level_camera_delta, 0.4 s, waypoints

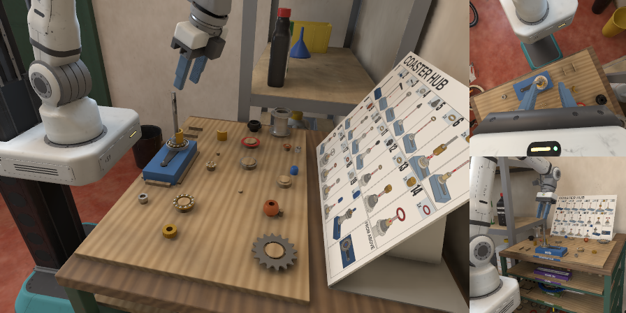R -94 184 606, -35 92 20, 50 -1 87, 43. Camera 1241, 2 52 85, 100 -4 0

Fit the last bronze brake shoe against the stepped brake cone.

R529519529498550498500
